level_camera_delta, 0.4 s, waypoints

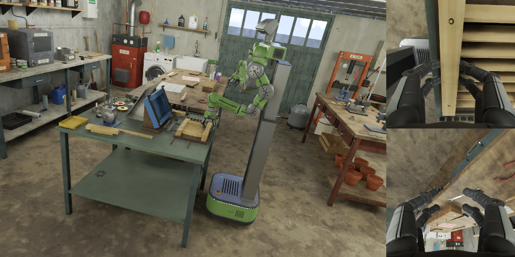R 486 579 2633, -20 90 38, -89 0 -47, 48, tips 18 -32 147, 18 32 146, -18 32 146, -18 -32 146. L 225 782 1868, -1 100 -1, -98 -1 21, 27, tips 19 20 145, 18 -23 145, -18 -23 145, -18 20 144. Base. Camera 833, 6 39 92, 99 -14 0

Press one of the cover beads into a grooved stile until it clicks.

R496500500500500499499t500500501i500500500m500500500r500500500 L502500500499501499485t500466480i500552465m500552466r500451468 B500499500
